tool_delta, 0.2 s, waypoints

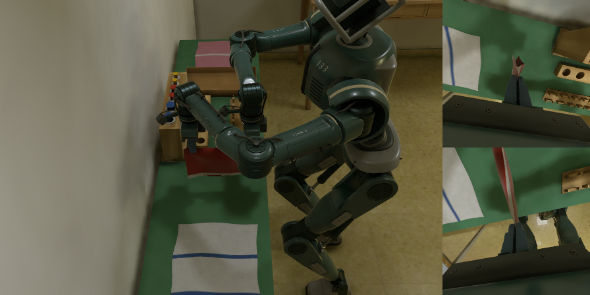R 53 1001 1031, 1 100 0, 2 0 100, 2. L -130 1001 1040, -1 100 -1, 3 1 100, 2. Base. Camera 1195, -3 69 72, 100 4 0

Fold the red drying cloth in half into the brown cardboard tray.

R500501500500500500502 L500501500500500500502 B500493500
